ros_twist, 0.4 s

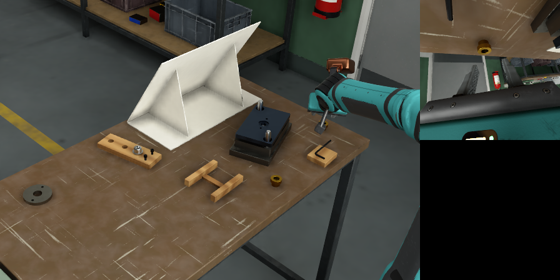R 468 -435 889, 30 -62 -72, 90 43 0, 48. Camera -39 1036 1831, 43 -70 -58, -83 -56 6

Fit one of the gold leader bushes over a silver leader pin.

twist: {linear: {x: -0.001, y: -0.014, z: -0.030}, angular: {x: -0.07, y: -0.04, z: 0.03}}
gripper: {position: 0.048}
